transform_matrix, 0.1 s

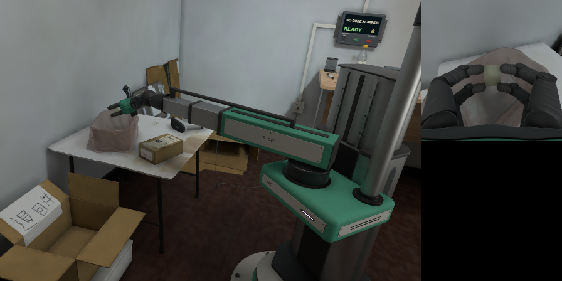R 519 -812 631, 44 -77 -46, -87 -50 0, 24, tips 18 -19 130, 18 21 130, -18 16 129, -18 -18 130. Camera 794 636 1143, -45 -80 -41, -89 46 8
matrix: 0.229 -0.867 0.444 0.519 -0.399 -0.499 -0.769 -0.812 0.888 -0.001 -0.460 0.631; gripper: 0.024; thumb: 0.018 -0.019 0.130; index: 0.018 0.021 0.130; middle: -0.018 0.016 0.129; ring: -0.018 -0.018 0.130

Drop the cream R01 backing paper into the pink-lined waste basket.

matrix: 0.228 -0.865 0.446 0.522 -0.400 -0.501 -0.768 -0.813 0.888 -0.003 -0.460 0.632; gripper: 0.009; thumb: 0.018 -0.017 0.129; index: 0.018 0.016 0.128; ring: -0.018 -0.017 0.129
